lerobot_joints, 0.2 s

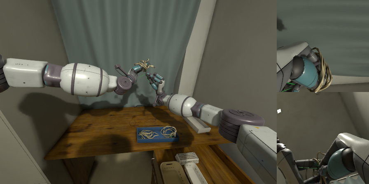R joints 97 28 -92 62 62 97 18, 810 -66 633, 19 75 63, -58 -43 69, 0, tips 20 52 153, 25 65 155, 9 56 78. L joints 131 34 -118 104 152 44 74, 832 -55 706, 31 -82 48, -95 -23 21, 0, tips 16 -59 150, 30 -59 153, 4 -66 155. Torso joints 520. Base. Head 0 23. Camera 179 1 770, 92 0 -39, 0 -100 0
{"right_j1.pos": 97.5, "right_j2.pos": 28.4, "right_j3.pos": -91.7, "right_j4.pos": 62.0, "right_j5.pos": 62.1, "right_j6.pos": 97.3, "right_j7.pos": 18.4, "right_grip.pos": 0, "right_thumb_x.pos": 20.1, "right_thumb_y.pos": 52.0, "right_thumb_z.pos": 153.5, "right_index_x.pos": 25.1, "right_index_y.pos": 64.8, "right_index_z.pos": 155.1, "right_middle_x.pos": 8.8, "right_middle_y.pos": 55.9, "right_middle_z.pos": 78.4, "left_j1.pos": 131.4, "left_j2.pos": 33.6, "left_j3.pos": -117.6, "left_j4.pos": 103.8, "left_j5.pos": 152.0, "left_j6.pos": 43.7, "left_j7.pos": 74.2, "left_grip.pos": 0, "left_thumb_x.pos": 16.5, "left_thumb_y.pos": -59.1, "left_thumb_z.pos": 149.5, "left_index_x.pos": 30.1, "left_index_y.pos": -59.1, "left_index_z.pos": 153.1, "left_middle_x.pos": 4.5, "left_middle_y.pos": -65.7, "left_middle_z.pos": 154.8, "t1.pos": 520.2, "forward.pos": 0.0, "left.pos": 0.0, "turn_left.pos": 0.0, "pan.pos": 0.1, "tilt.pos": 22.9}

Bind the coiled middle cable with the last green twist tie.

{"right_j1.pos": 97.4, "right_j2.pos": 28.8, "right_j3.pos": -91.7, "right_j4.pos": 62.2, "right_j5.pos": 60.9, "right_j6.pos": 97.6, "right_j7.pos": 15.6, "right_grip.pos": 0, "right_thumb_x.pos": 25.4, "right_thumb_y.pos": 83.1, "right_thumb_z.pos": 140.1, "right_index_x.pos": 31.0, "right_index_y.pos": 34.1, "right_index_z.pos": 140.2, "right_middle_x.pos": 8.8, "right_middle_y.pos": 56.0, "right_middle_z.pos": 78.3, "left_j1.pos": 131.4, "left_j2.pos": 33.5, "left_j3.pos": -117.7, "left_j4.pos": 104.0, "left_j5.pos": 152.3, "left_j6.pos": 44.2, "left_j7.pos": 73.9, "left_grip.pos": 0, "left_thumb_x.pos": 24.5, "left_thumb_y.pos": -78.6, "left_thumb_z.pos": 140.7, "left_index_x.pos": 28.6, "left_index_y.pos": -43.1, "left_index_z.pos": 145.4, "left_middle_x.pos": 6.5, "left_middle_y.pos": -54.5, "left_middle_z.pos": 149.0, "t1.pos": 520.2, "forward.pos": 0.0, "left.pos": 0.1, "turn_left.pos": 0.0, "pan.pos": 0.1, "tilt.pos": 22.9}
